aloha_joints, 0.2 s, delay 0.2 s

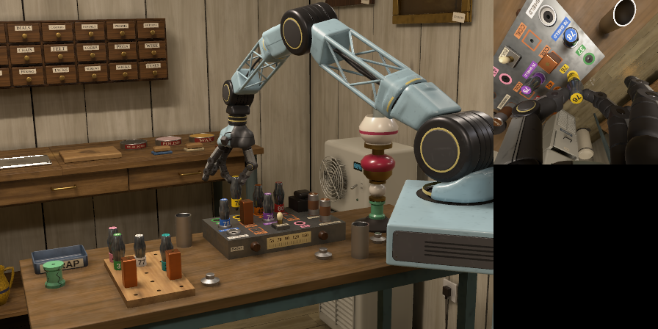R joints 31 56 -13 65 16 58 -39, 749 -527 195, 6 1 -100, 99 -14 6, 19, tips 0 -22 175, 30 95 176, 0 20 178, -30 106 172. Torso joints 562. Base. Camera 44 1346 669, 33 -92 -21, -94 -33 -3
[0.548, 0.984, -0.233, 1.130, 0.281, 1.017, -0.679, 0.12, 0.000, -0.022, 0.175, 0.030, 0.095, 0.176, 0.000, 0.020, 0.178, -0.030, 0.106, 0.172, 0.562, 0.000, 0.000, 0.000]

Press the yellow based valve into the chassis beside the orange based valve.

[0.557, 1.001, -0.237, 1.134, 0.301, 0.994, -0.703, 0.03, 0.000, 0.018, 0.152, 0.030, 0.095, 0.176, 0.000, -0.039, 0.133, -0.030, 0.108, 0.171, 0.563, 0.000, 0.000, 0.000]
